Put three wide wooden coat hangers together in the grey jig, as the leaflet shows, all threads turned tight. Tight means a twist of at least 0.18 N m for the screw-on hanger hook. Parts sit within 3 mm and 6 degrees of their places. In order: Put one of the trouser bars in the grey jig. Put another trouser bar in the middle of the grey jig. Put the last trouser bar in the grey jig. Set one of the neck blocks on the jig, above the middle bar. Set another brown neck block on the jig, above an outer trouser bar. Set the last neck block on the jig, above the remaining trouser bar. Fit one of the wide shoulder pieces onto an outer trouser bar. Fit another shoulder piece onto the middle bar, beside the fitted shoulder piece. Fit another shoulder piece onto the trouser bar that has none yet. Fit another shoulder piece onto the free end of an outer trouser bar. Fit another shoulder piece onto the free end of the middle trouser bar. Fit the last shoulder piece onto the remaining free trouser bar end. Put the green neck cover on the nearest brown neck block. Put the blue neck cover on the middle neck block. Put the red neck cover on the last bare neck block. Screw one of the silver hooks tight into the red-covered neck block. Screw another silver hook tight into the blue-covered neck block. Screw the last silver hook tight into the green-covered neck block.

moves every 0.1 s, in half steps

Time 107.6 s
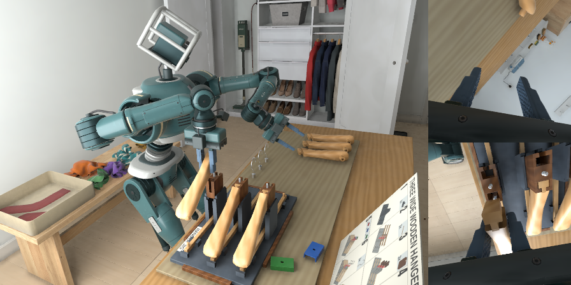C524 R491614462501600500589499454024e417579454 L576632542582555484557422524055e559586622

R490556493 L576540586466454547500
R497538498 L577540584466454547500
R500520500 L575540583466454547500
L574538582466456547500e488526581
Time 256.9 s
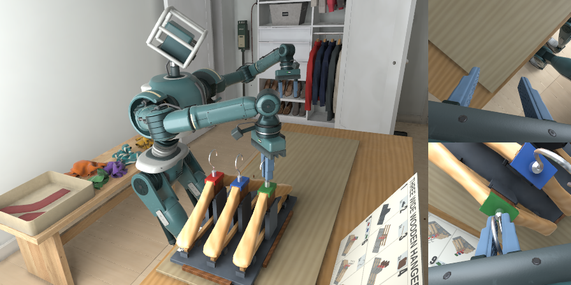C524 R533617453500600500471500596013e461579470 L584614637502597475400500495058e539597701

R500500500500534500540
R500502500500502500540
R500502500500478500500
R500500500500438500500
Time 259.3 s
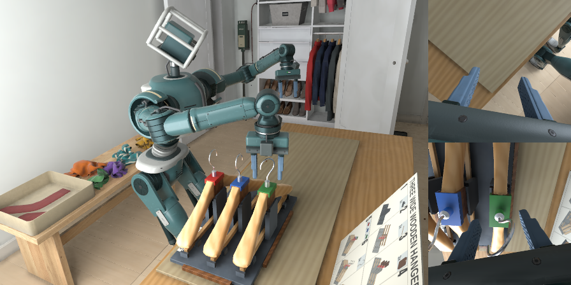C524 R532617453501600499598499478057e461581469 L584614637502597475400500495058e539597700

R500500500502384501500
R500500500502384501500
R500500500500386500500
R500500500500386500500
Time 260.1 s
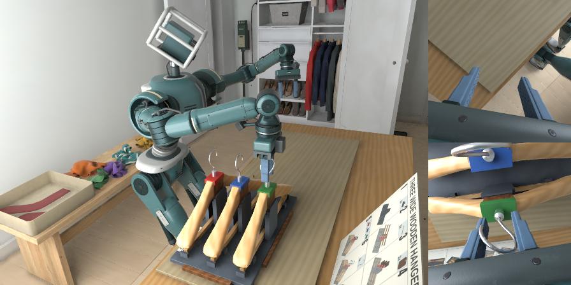C524 R532617453500600500539500592031e462582469 L584614637502597475400500495058e539597700

R500500500500500500465
hold
hold
hold
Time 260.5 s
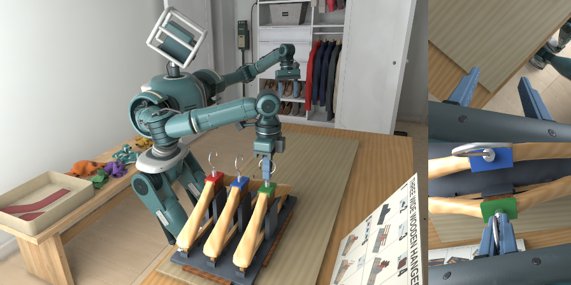C524 R532617453500600500540500592004e462582469 L584614637502597475400500495058e539597700

hold
hold
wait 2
R500500500500550500500
R500500500500598500500
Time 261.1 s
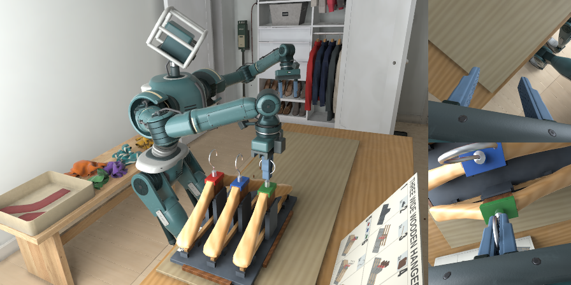C524 R532617453500600500561500579003e462582469 L584614637502597475400500495058e539597700

R500500500500614500500e497492500
R500502500500616500500
R500502500498616499500
R500502500498616499500
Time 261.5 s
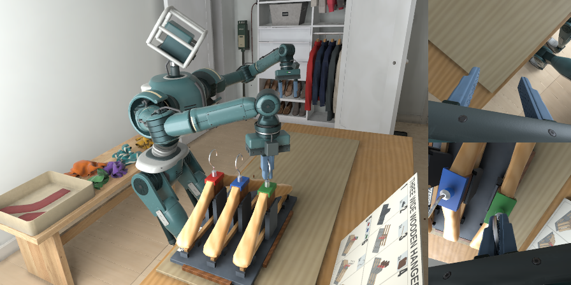C524 R532617453501600500600499506003e462581469 L584614637502597475400500495058e539597701

R500502500500616500500
R501502498500616500500
R500500500500616500500
R502500501498616499500
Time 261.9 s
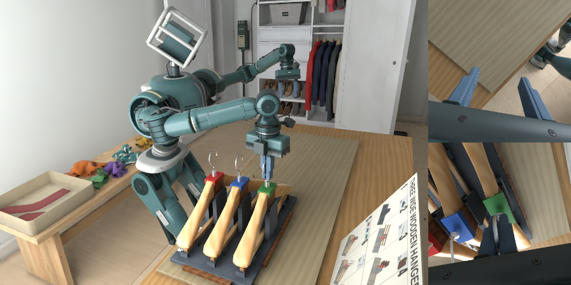C524 R532617453501600500569499428003e462582469 L584614637502597475400500495058e539597701

R502500501498616499500
R501500498500618500500e499492502
R501500498501618498500
R500500500498616499500
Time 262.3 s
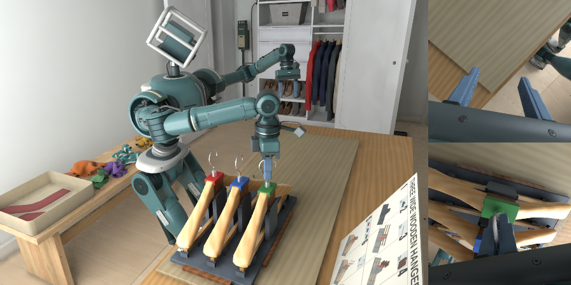C524 R532617453501600500489500401003e461581469 L584614637502597475400500495058e539596701

R502500501498616499500
R500500500500616500500
R500500500500616500500
R500500500500616500500
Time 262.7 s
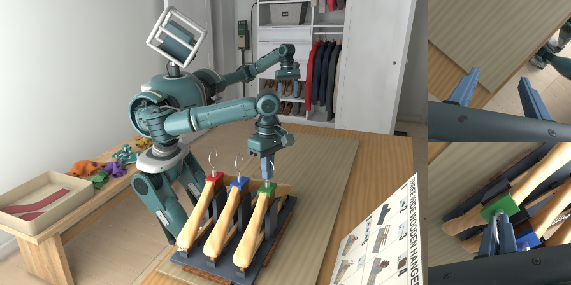C524 R532617453501600499424500435003e461581469 L584614637502597475400500495058e539596701

R500500500500616500500
R500500500500616500500e499492502
R500500500500616500500
R500500500500618500500
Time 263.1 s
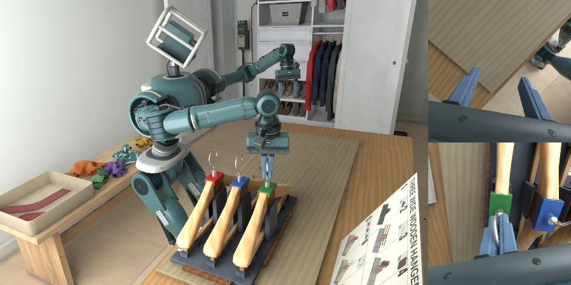C524 R533617453500600499403501526003e461580469 L584614637502597475400500495058e539596701

R500500500500618500500
R500500500500616500500
R500500500500616500500
R500500500500610500540
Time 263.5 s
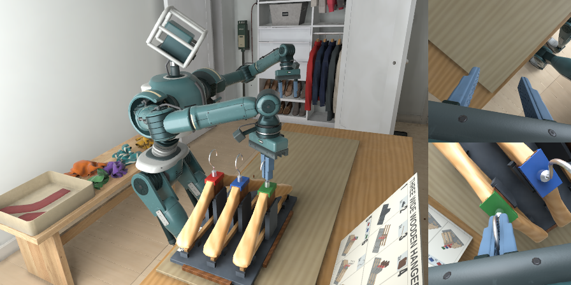C524 R533617453500600500448500585003e461579469 L584614637502597475400500495058e539596701

R500500500500574500540
R500500500500534500540
R500500500500502500540
R500500500500478500540
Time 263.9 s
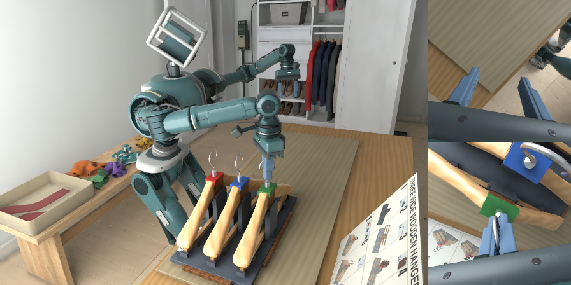C524 R533617453500600500478500598003e461579469 L584614637502597475400500495058e539596701

R500500500500438500540e499494502
R500500500500404500540
R500500500500388500540
R500500500500384500500
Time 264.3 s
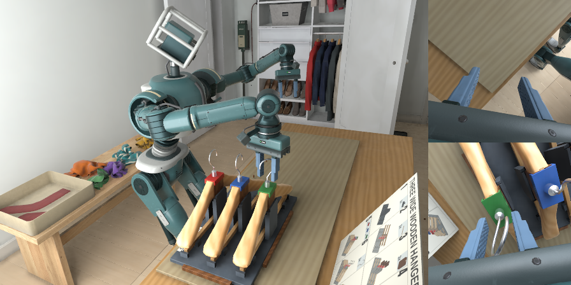C524 R533617453500600500419501559040e461579470 L584614637502597475400500495058e539597701

R500500500500384500500
R500500500500386500500
R500500500500386500500
R500500500500384500500
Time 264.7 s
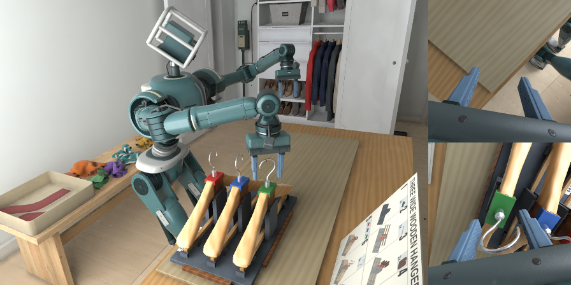C524 R533617453500600500403500477057e461580469 L584614637502597475400500495058e539597701

R500500500500384500500
R500500500500384500500
R500502500500384500500e497496500
R500500500500386500500
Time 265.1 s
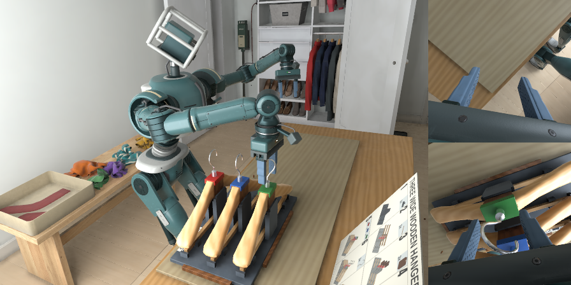C524 R533617453500600500454500411057e461581469 L584614637502597475400500495058e539597701

R501500498500386500500
R500500500500384500500
R500500500500384500500
R500500500500386500500
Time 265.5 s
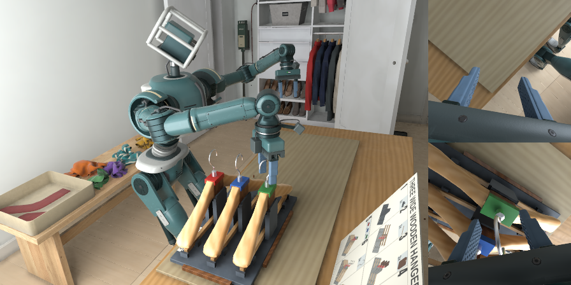C524 R533617453501600500537499407057e461581469 L584614637502597475400500495058e539597701

R500500500500386500500
R500500500500384500500
R498502499500384500500
R498502499500384500500
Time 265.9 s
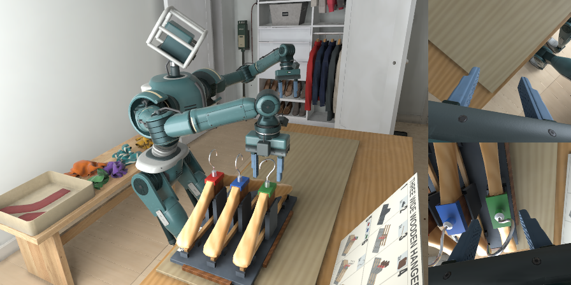C524 R532617453501600500595499468057e461582469 L584614637502597475400500495058e539597701

R500500500500386500500
R500500500500386500500e500496500
R500500500500384500500
R500498500500384500500
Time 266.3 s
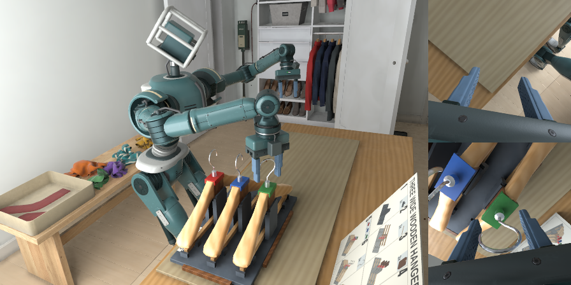C524 R532617453501600500586499550057e461582469 L584614637502597475400500495058e539596701

R500500500499386502500
R502500501499392502460
R502500501500432500460
R500500500500476500460
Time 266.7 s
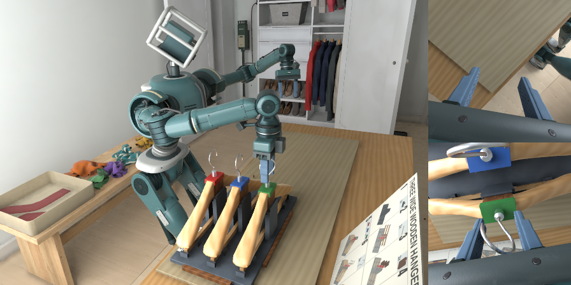C524 R533617453501600500541500591039e462582469 L584614637502597475400500495058e539596701

R500500500500496500460
R500500500500500500466
hold
hold
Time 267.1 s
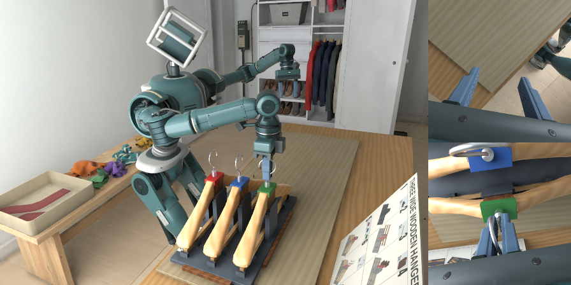C524 R533617453501600500540500591008e462582469 L584614637502597475400500495058e539596701

hold
hold
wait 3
R500500500500548500500
R500500500500596500500
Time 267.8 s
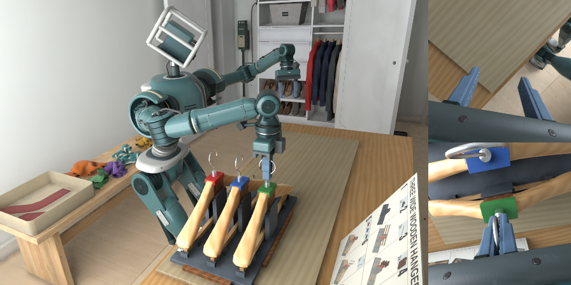C524 R532617453500600500553500585003e462583469 L584614637502597475400500495058e539596701

R500500500500614500500
R500500500500616500500e499490502
R500500500500616500500
R500500500500616500500
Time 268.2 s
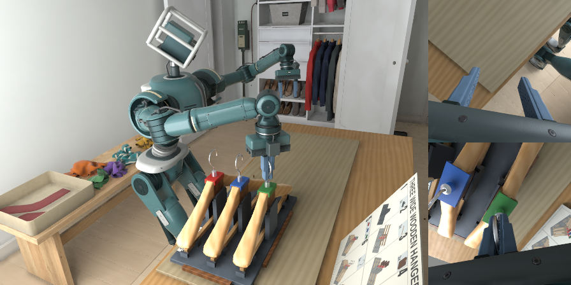C524 R532617453500600500599500516003e462581469 L584614637502597475400500495058e539597701

R500500500500616500500
R500500500498616499500
R502500501498616499500
R502500501501616498500
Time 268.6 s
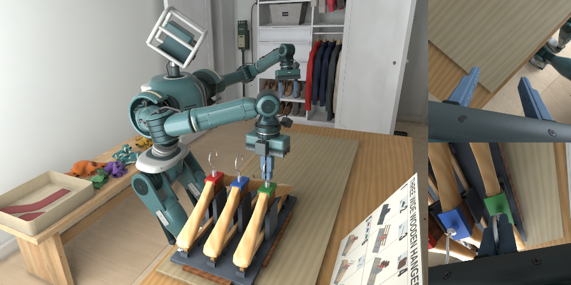C524 R532617453500600499583499444003e462581469 L584614637502597475400500495058e539597701

R502500501501616498500
R502500501498616499500
R502500501498616499500
R500500500501616498500e497490500
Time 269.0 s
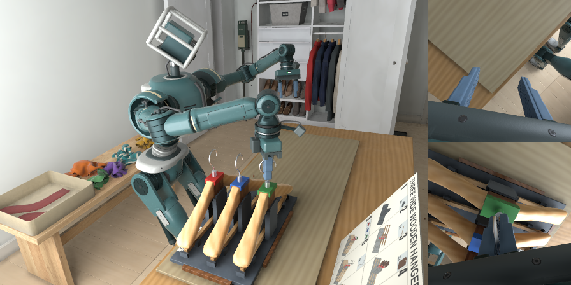C524 R532617453500600499501499400003e462581469 L584614637502597475400500495058e539597701

R501500498501616498500
R500500500500616500500
R500500500498616499500
R500500500498616499500
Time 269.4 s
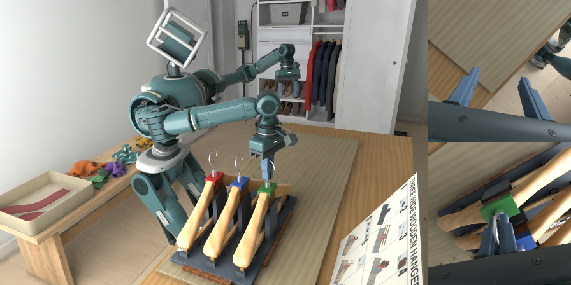C524 R532617453501600499424500434003e461580469 L584614637502597475400500495058e539597700

R501500498500616500500
R501500498500616500500
R500500500500616500500
R500500500500616500500
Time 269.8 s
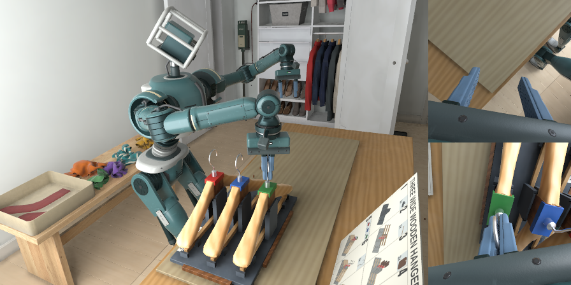C524 R533617453501600500401501515003e461580469 L584614637502597475400500495058e539597700

R500500500500616500500
R500500500500616500500
R500500500500616500500
R500500500500610500540e499490502
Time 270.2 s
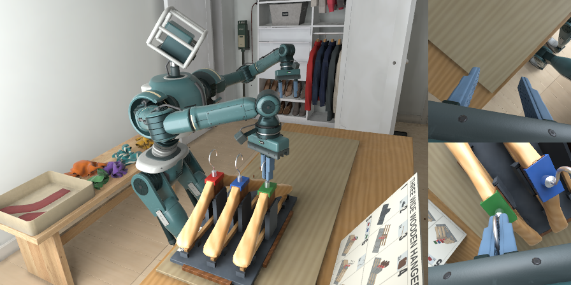C524 R533617453501600500447501585003e461580469 L584614637502597475400500495058e539597700

R500500500500574500540
R500500500500534500540
R500500500500502500540
R500500500500478500500
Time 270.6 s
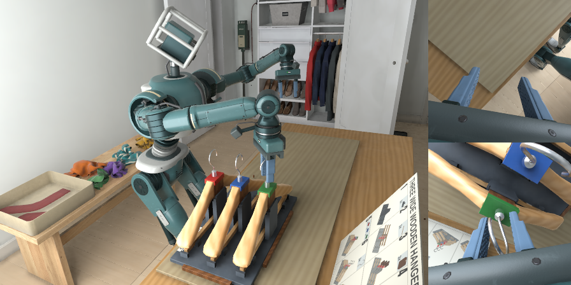C524 R533617453501600500479500598030e461579470 L584614637502597475400500495058e539597701

R500500500500442500500
R500500500500410500500
R500500500500394500500
R498500499500390500500
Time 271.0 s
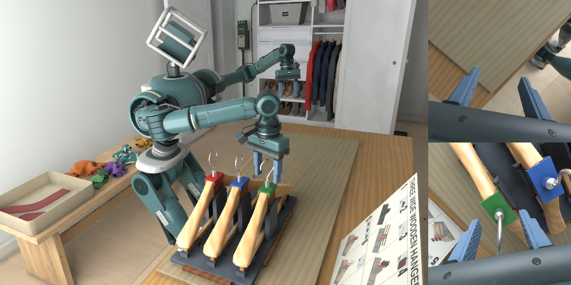C524 R533617453501600500427501569057e461579469 L584614637502597475400500495058e539597701

R498500499499390502500
R500500500499390502500
R502500501500390500500
R500500500500392500500
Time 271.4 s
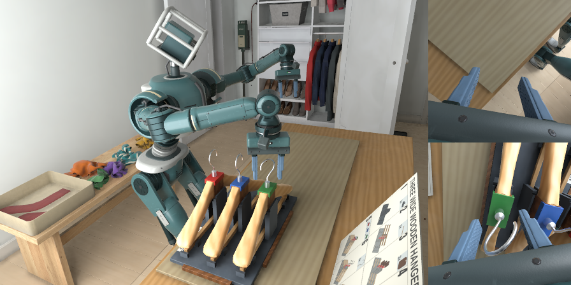C524 R533617453500600499400500494057e461580469 L584614637502597475400500495058e539597701

R500500500500392500500
R500500500500390500500e500494500
R500500500500390500500
R500500500500398500460
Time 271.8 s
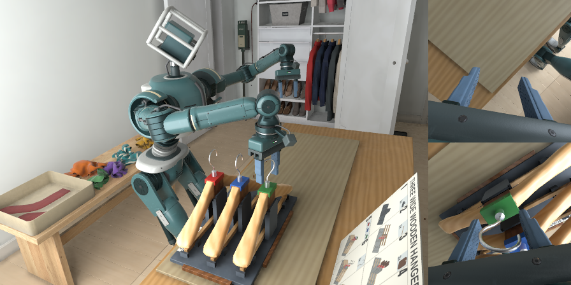C524 R533617453501600499436500423057e461580469 L584614637502597475400500495058e539597701

R500502500500436500460
R501500498500478500460
R500500500500498500460
R500500500500500500500
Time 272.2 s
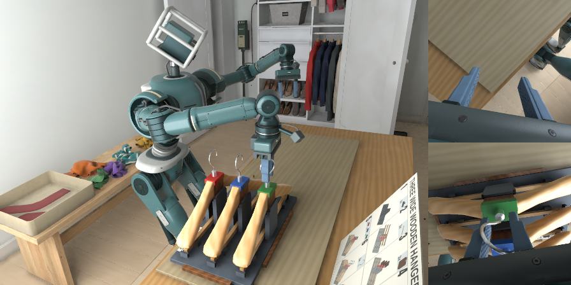C524 R533617453501600499460500408024e461580469 L584614637502597475400500495058e539597701

hold
hold
hold
hold
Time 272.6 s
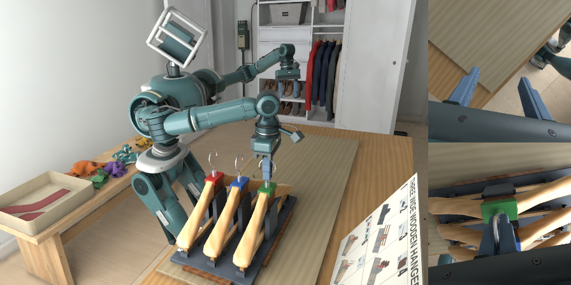C524 R533617453501600499460500408003e461581469 L584614637502597475400500495058e539597701

hold
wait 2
R500500500500538500507
R500500500500578500500
R500500500500592500500
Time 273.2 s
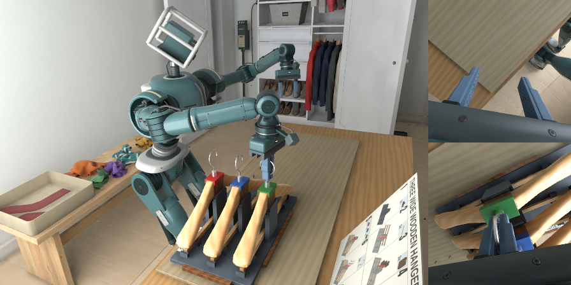C524 R533617453501600499436500423004e461581469 L584614637502597475400500495058e539597701

R500500500500592500500
R500500500500592500500
R500500500500592500500
R500500500500592500500
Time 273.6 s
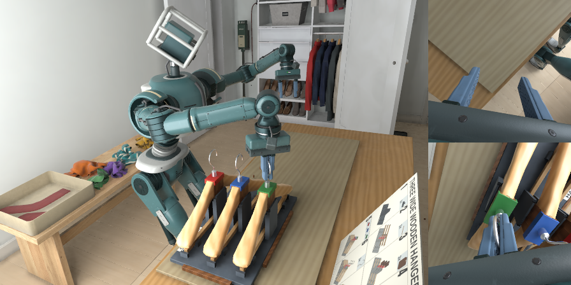C524 R532617453500600499401500489004e461580469 L584614637502597475400500495058e539597701

R500500500500592500500
R502500501500586500500
R502500501500576500500e499494502
R502500501500560500500
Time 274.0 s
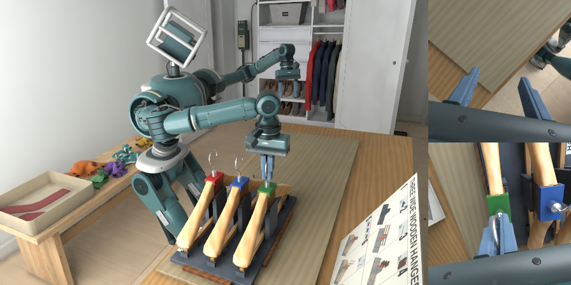C524 R533617453500600499409501541004e461580469 L584614637502597475400500495058e539597701

R499500502500544500500
R499500502500526500500
R500500500502512501507
hold
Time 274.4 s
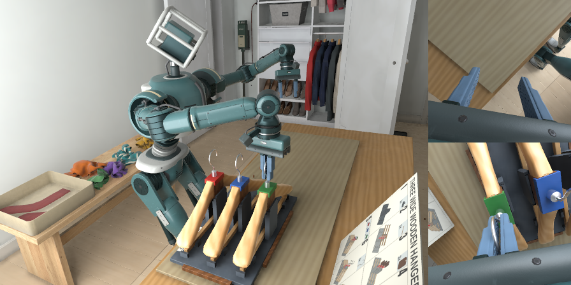C524 R533617453501600499419501559005e461580469 L584614637502597475400500495058e539596701

hold
R499500502
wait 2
R499500502500502500540
R499500502500502500540
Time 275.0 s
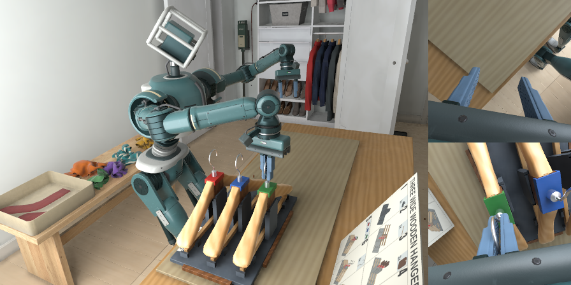C524 R533617453501600499419501559005e461580469 L584614637502597475400500495058e539596701

R500500500502502501540
R500500500502500501540
R500500500500500500533
R500500500
